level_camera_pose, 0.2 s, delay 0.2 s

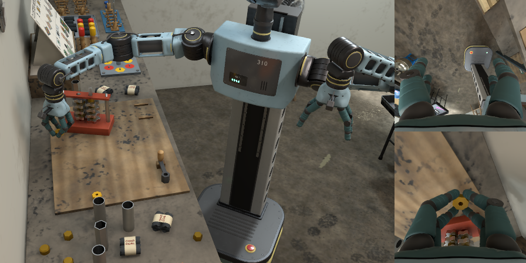R -431 943 1253, -1 100 -1, -95 -1 31, 4, tips 19 -8 130, 19 12 130, -19 11 130, -19 -11 131. L 397 687 995, 0 100 0, -92 0 40, 112, tips 19 66 131, 19 -66 131, -19 -66 131, -19 66 131. Base. Camera 1051, 4 59 81, 100 -6 0
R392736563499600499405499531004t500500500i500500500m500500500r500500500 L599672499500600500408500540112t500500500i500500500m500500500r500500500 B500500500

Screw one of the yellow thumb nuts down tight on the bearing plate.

R389720588500600500400500496000t500503499i500492497m500493497r500508497
